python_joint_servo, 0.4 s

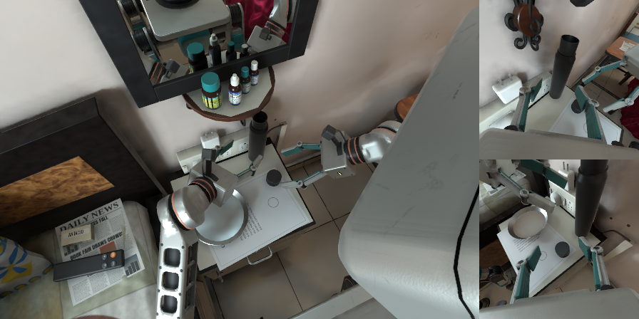R joints 45 29 -35 121 -156 72 -38, 575 -55 102, 34 66 -67, 89 -46 0, 90. L joints 40 15 -20 116 -151 68 -51, 647 52 147, 50 -72 -47, -82 -57 0, 80. Torso joints 71. Camera 334 188 816, 40 -16 -90, -38 -92 0
right.servo_j([0.784, 0.515, -0.610, 2.111, -2.715, 1.265, -0.670])
right.gripper.move(0.090)
left.servo_j([0.701, 0.268, -0.341, 2.018, -2.641, 1.191, -0.886])
left.gripper.move(0.080)
torso.move(0.071)

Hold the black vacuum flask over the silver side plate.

right.servo_j([0.783, 0.513, -0.611, 2.111, -2.720, 1.264, -0.668])
left.servo_j([0.716, 0.242, -0.355, 1.981, -2.643, 1.170, -0.893])
left.gripper.move(0.077)
